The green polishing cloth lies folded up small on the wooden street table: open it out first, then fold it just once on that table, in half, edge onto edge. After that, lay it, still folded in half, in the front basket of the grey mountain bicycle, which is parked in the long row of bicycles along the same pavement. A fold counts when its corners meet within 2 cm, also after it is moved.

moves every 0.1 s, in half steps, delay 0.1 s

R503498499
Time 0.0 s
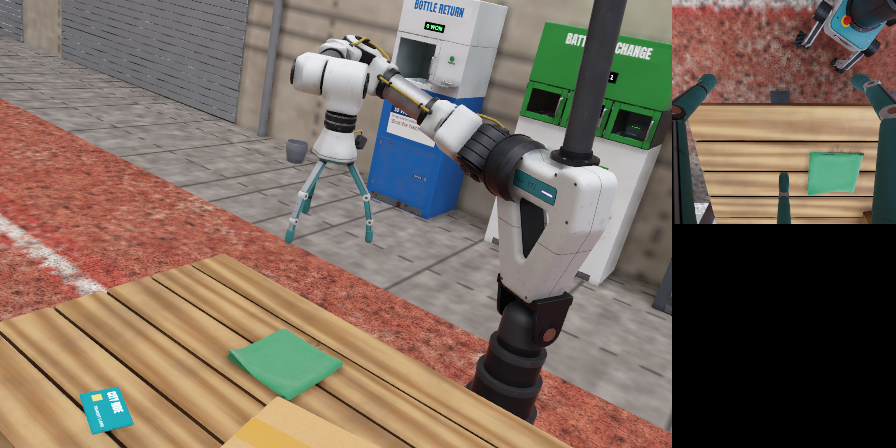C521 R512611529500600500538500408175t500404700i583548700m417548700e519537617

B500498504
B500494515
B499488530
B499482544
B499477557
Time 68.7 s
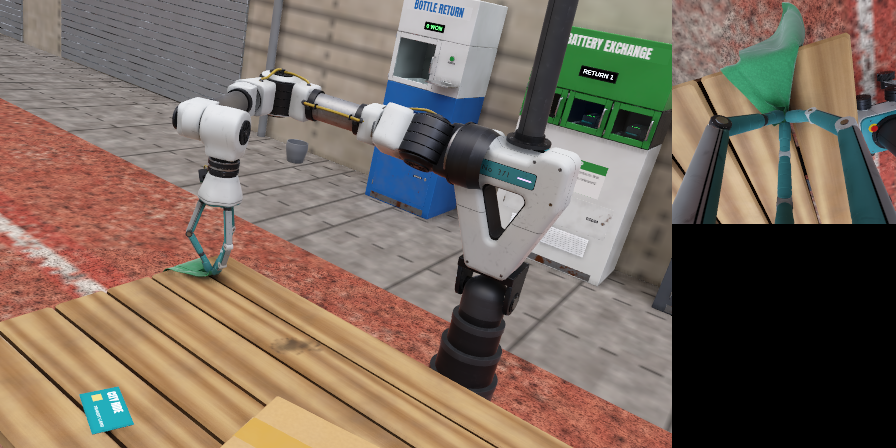C521 R462641523500600500599500512001t500494700i506505700m493505700e476562610

hold
hold
hold
hold
hold
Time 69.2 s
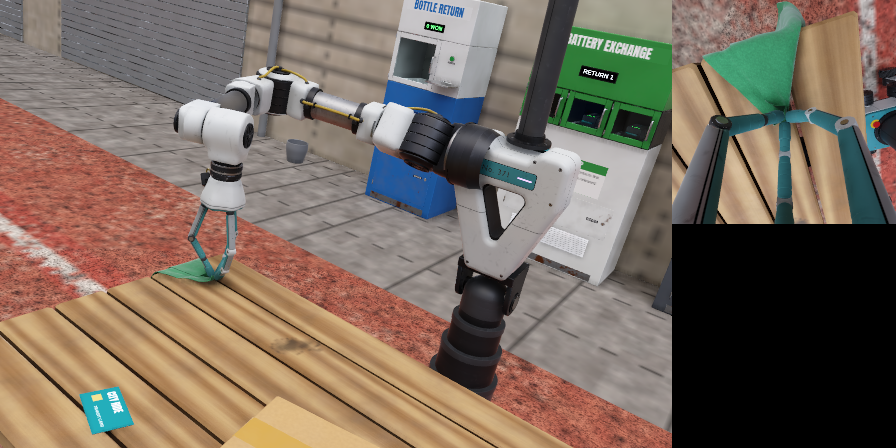C521 R463641521500600500599500511001t500494700i506505700m493505700e475561609

hold
hold
hold
hold
hold
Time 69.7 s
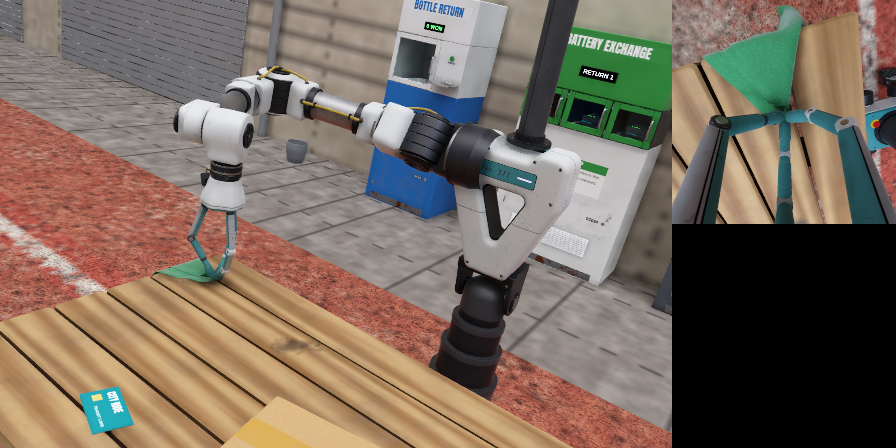C521 R463641521500600500599500511001t500494700i506505700m493505700e475561609

hold
hold
hold
hold
hold
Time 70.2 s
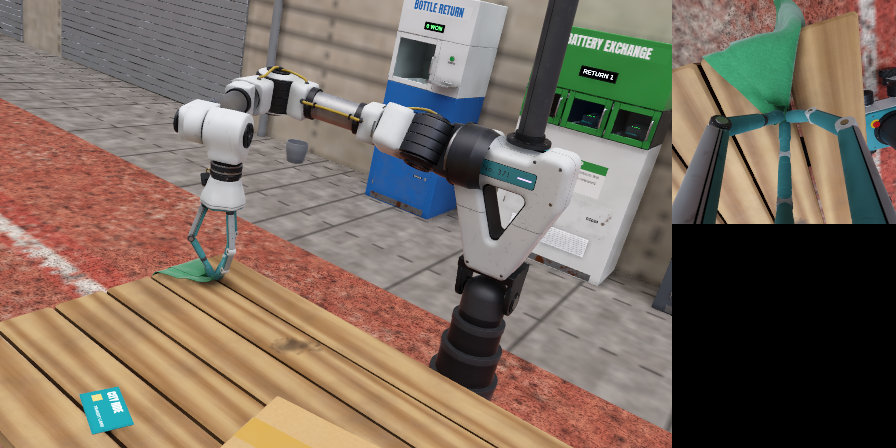C521 R463641521500600500599500511001t500494700i506505700m493505700e475561609

hold
hold
hold
hold
hold
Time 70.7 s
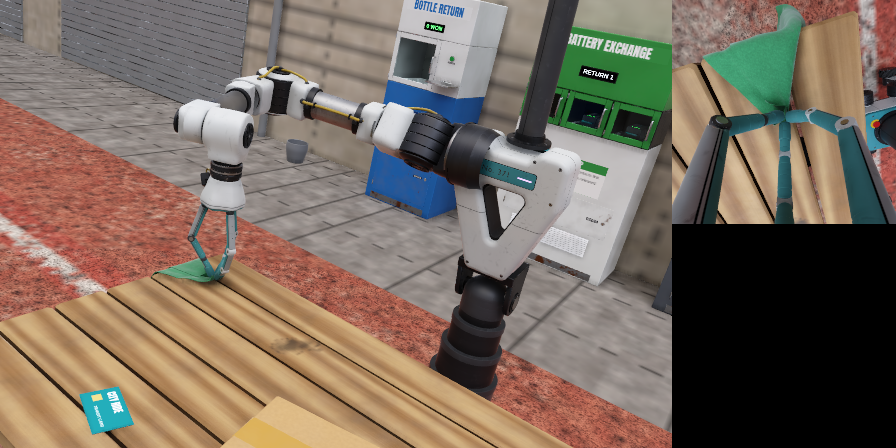C521 R463641521500600500599500511001t500494700i506505700m493505700e475561609

hold
hold
hold
hold
hold
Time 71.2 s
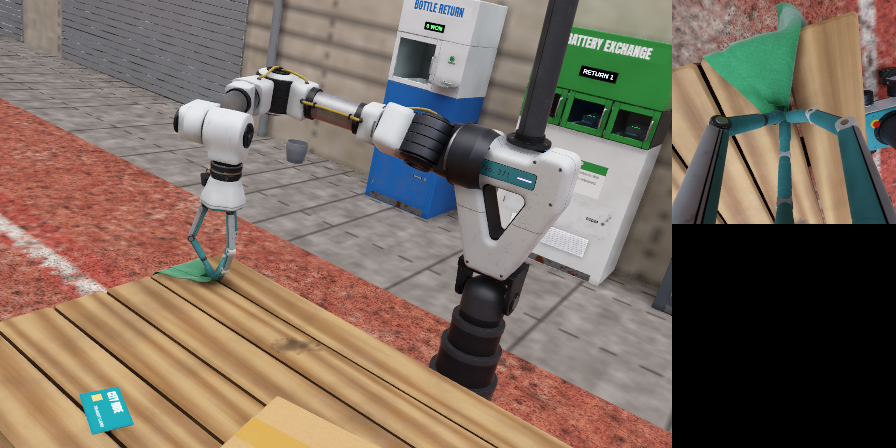C521 R463641521500600500599500511001t500494700i506505700m493505700e475561609

hold
hold
hold
hold
hold
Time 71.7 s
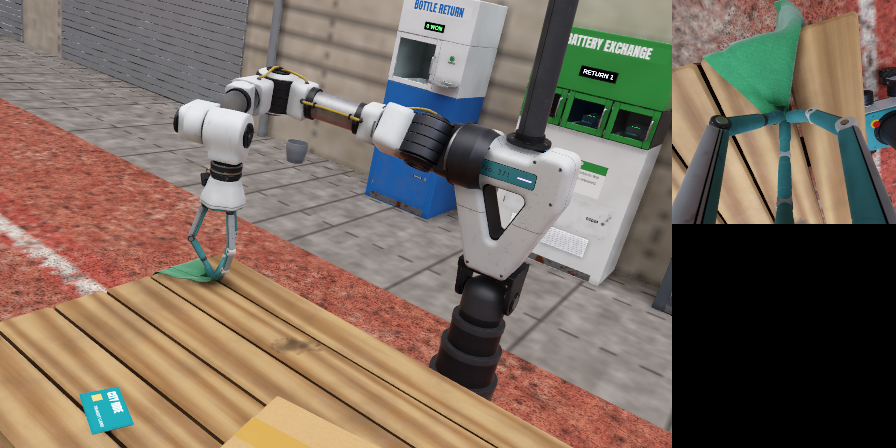C521 R463641521500600500599500511001t500494700i506505700m493505700e475561609

hold
hold
hold
hold
hold
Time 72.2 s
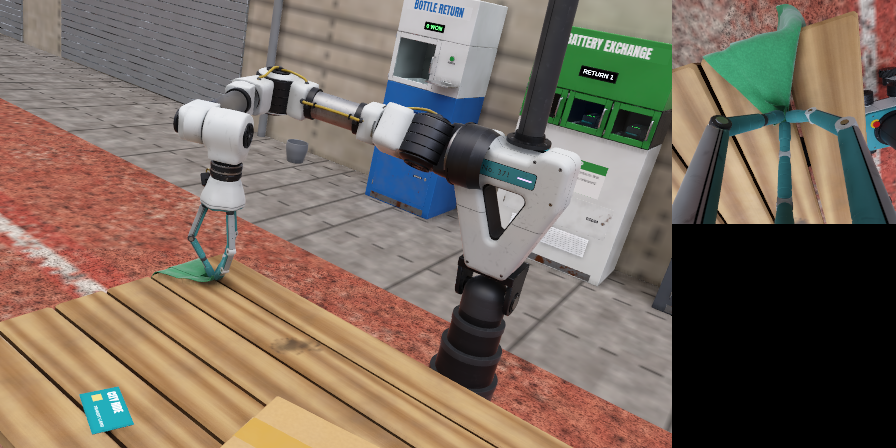C521 R463641521500600500599500511001t500494700i506505700m493505700e475561609

hold
hold
hold
hold
hold
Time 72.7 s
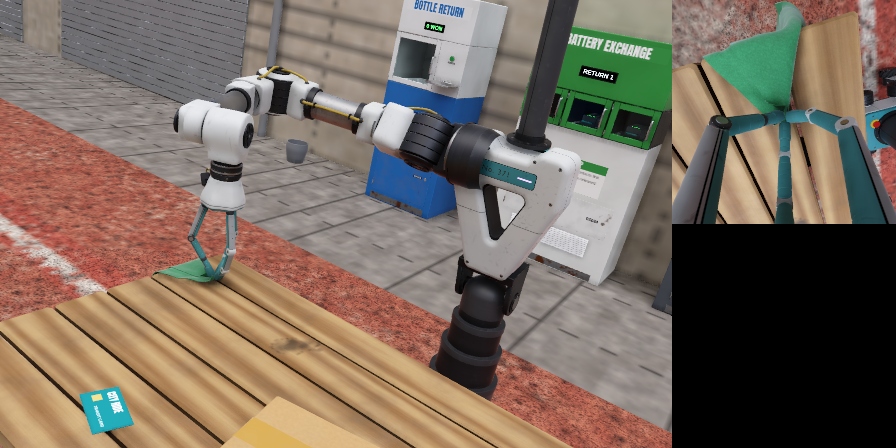C521 R463641521500600500599500511001t500494700i506505700m493505700e475561609

hold
hold
R497496505500484500500
R489496512500468500500
R481494517499454502500
